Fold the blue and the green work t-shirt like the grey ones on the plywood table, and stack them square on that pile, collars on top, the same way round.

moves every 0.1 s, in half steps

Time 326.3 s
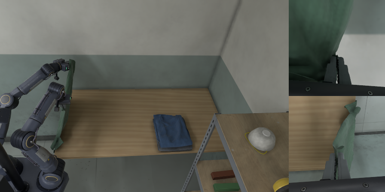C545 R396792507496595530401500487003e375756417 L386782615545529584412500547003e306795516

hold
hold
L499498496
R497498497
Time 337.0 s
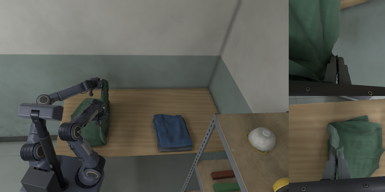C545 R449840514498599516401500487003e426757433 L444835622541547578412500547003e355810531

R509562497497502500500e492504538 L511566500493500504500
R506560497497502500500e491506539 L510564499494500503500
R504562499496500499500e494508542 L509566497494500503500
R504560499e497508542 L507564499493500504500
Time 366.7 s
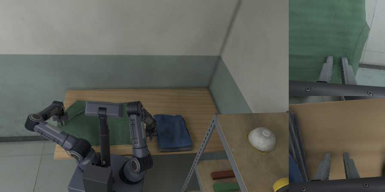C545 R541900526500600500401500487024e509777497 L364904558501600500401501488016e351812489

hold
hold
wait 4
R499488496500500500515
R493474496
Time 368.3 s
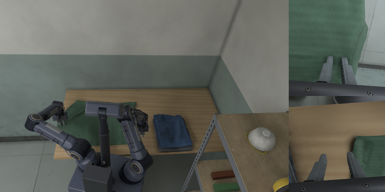C545 R522885525500600500401500487039e494769480 L364904558501600500401501488016e351812489

R439490501e462506475
R445494501e469506480
R459496501e476506487
R469498500e482506490
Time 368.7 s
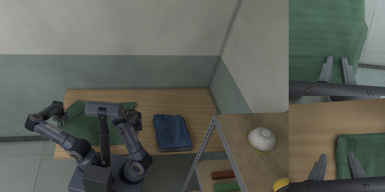C545 R511883526500600500401500487039e487770475 L364904558501600500401501488016e351812489

R484500498
hold
hold
R501498499
R501498499500500500496
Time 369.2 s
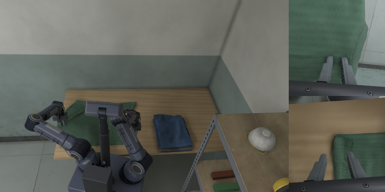C545 R509884526500600500401500487039e485771474 L364904558501600500401501488016e351812489

R499498499500494500500
R499500499500488500500
R497500500500480500500
R496500501500474500500
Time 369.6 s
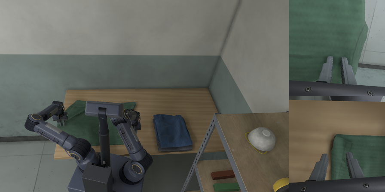C545 R509884526500600500403500476035e486770474 L364904558501600500401501488016e351812489

R493500501501468501500
R493500501501466501500
R492502500500466500500
R493502501500468500500e504500504
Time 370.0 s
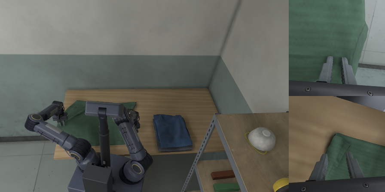C545 R507884527500600500412500453035e490769475 L364904558501600500401501488016e351812489

R493504501500466500500
R494504500500466500500
R494504500500466500500
R494506500500466500500
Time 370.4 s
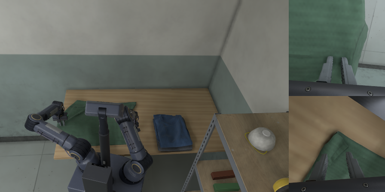C545 R505885527500600500424500435035e492768476 L364904558501600500401501488016e351812489

R494508500500466500500
R494508500501466501500
R494510500501466501500
R494512500500466500500e505504511
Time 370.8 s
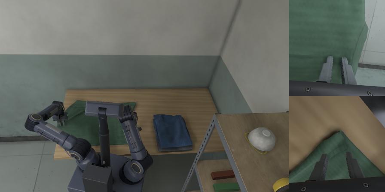C545 R504887528500600500446500416035e495768478 L364904558501600500401501488016e351812489

R494514500500466500500e504506513
R496514499500466500500e508506514
R499516499500466500500e511504514
R499518499500466500500e511506517
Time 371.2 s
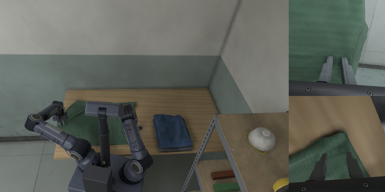C545 R503891528500600500469500405035e496769481 L364904558501600500401501488016e351812489

R497526497500468500500e510510524
R499534499501472501500e508516528
R500536497501480501500
R500534497500484500500
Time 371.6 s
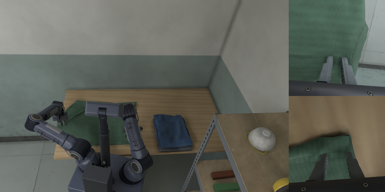C545 R502898527500600500487500401035e498772486 L364904558501600500401501488016e351812489

R500526497500490500500
R501520499500492500500
hold
R501502499
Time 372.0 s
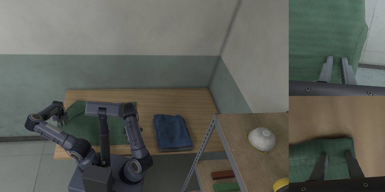C545 R502902528500600500492500400035e499775490 L364904558501600500401501488016e351812489

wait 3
R501502499
hold
R501502499
R500502497
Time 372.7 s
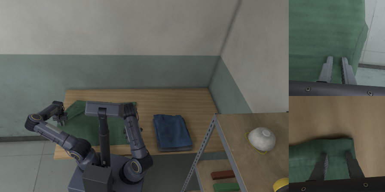C545 R502902528500600500492500400035e499775490 L364904558501600500401501488016e351812489

R500504497
R501504499
R501504499
hold
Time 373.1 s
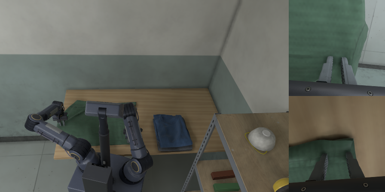C545 R502903528500600500492500400035e499775491 L364904558501600500401501488016e351812489

R501502499
R501502499
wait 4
R501502499500500500464
hold
hold
hold
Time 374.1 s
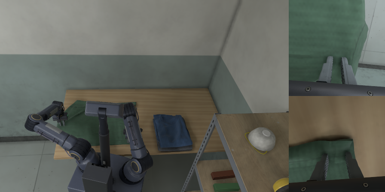C545 R502904528500600500492500400033e499776491 L364904558501600500401501488016e351812489

hold
hold
hold
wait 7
R501496496500502500500
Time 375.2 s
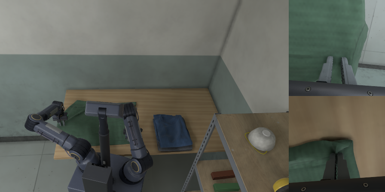C545 R502904528500600500492500400002e499776491 L364904558501600500401501488016e351812489

R506488494500506500500
R509480494500510500500
R509472494500512500500
R513468493501516501500
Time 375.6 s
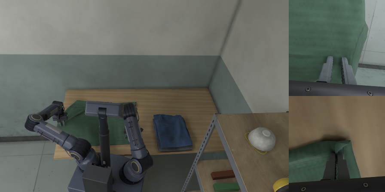C545 R503900527500600500486500401002e499773488 L364904558501600500401501488016e351812489

R517468492500520500500
R521470490500526500500
R524474490501530499500
R528480492500532500500
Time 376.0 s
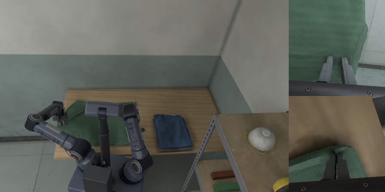C545 R507894526500600500468500405002e500769483 L364904558501600500401501488016e351812489

R531486492500532500500
R533490491500532500500e497496494
R530492491500532500500
R528494492499532499500
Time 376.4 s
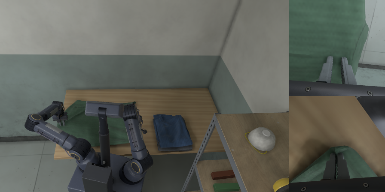C545 R514891524499600500447500415002e501768482 L364904558501600500401501488016e351812489

R528496492499532499500
R526500492500532500500
R524502493500532500500
R524506493500532500500
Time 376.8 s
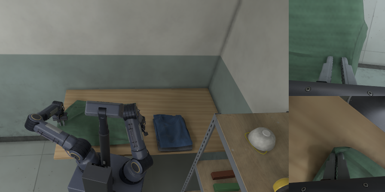C545 R519891523500600500428500431002e501768482 L364904558501600500401501488016e351812489

R521510493500530500500
R518512493501528499500
R514512495501526499500
R511510495500522500500
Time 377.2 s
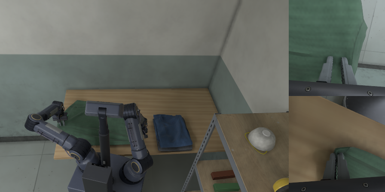C545 R523894522500600501415500448002e502769485 L364904558501600500401501488016e351812489

R510508496500516500500e491510508
hold
R501500499500502500500
hold
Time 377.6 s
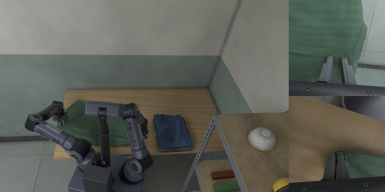C545 R524895522500600500411500454002e501771486 L364904558501600500401501488016e351812489

hold
hold
hold
hold
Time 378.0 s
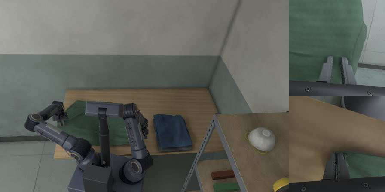C545 R524895522500600500411500454002e501771486 L364904558501600500401501488016e351812489

hold
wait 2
L499488496499498501520
L500472494
L506454492500496503500
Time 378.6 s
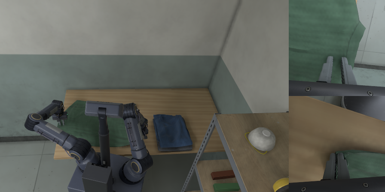C545 R524895522500600500411500454002e501771486 L364901558500600499401500486016e351810488

R501498499 L512444483500494503500
R501500501500502500500 L520444469499494501500
R500500503 L529448455496494499500
R499500501500502500500 L535458444494494497500
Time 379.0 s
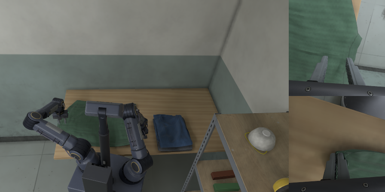C545 R523895523500600500411500455002e500771486 L368891552499600498402499482036e354800483

R500500500500504500500 L538464438493496498500
R500500500 L541470436493496498500
R499500501500504500500 L542476434493496498500
R499502501500504500500 L542484434493496498500
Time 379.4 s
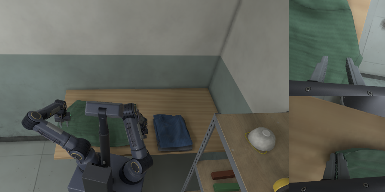C545 R523895523500600500410500457002e499771486 L377884537501600493402499479036e358791475

R499502501500504500500 L543488433493496498500
R499500501500504500500 L543494433492496497500
R497500503500506500500 L542498431492496497500
R499500504501506501500 L545502431492496497500
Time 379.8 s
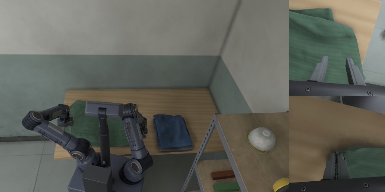C545 R522895524500600500408500460002e498772487 L386883523502599487403499476036e362783469

R500500503501506501500 L543504433493496498500
R500500503500506500500 L545508434493496498500
R499502501500506500500 L542512434492496497500
R499502501500506500500 L539516440
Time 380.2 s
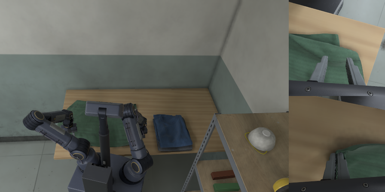C545 R522896525500600500407500464002e498773487 L395886510504598482404499473036e366778466

R500500500500506500500 L535518447494498497500
R501500501500506500500 L529516455
L520512469496500499500e491508503
R501500499500502500500 L513506482
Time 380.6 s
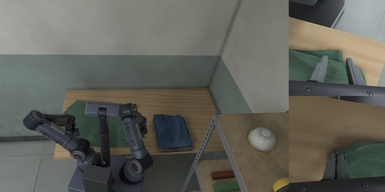C545 R522896525500600500406500467002e497774488 L400889502505598479404499473036e366778466

hold
hold
hold
L501506499501500501496
L503512497504500501500
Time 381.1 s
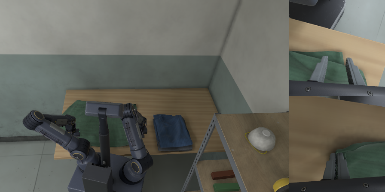C545 R522896525500600500405500467002e497774488 L400890502505598479404499473036e366779466

L506520497506498500500
L506524497507498502500
L509528497508500503500
L509530497508500503500
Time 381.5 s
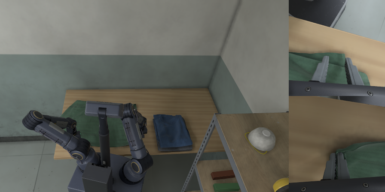C545 R522896525500600500405500467002e497774488 L401895502504599484404500472032e363782469

L507530499508500503500
L507528499508500503500
L507520499507500502500
L507514496506500500500
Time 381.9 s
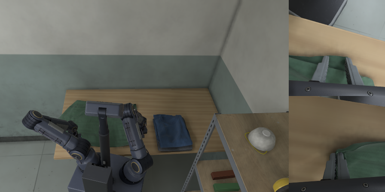C545 R522896525500600500405500467002e497774488 L403902502503599490404500472032e360786473

L503506497
hold
hold
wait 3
L501500499
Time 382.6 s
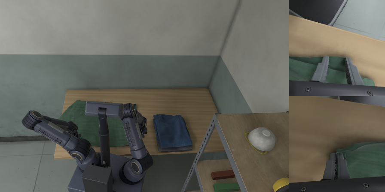C545 R522896525500600500405500467002e497774488 L403902502503600491404500472032e360787473

L501502499
L503502497
L503502497
L501502496
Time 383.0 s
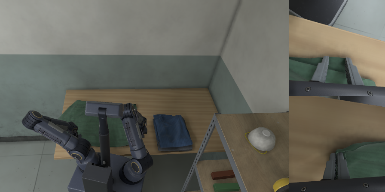C545 R522896525500600500405500467002e497774488 L403903501503600491404500472032e359787474

L500502497
L500502497
L501502499
L501502499
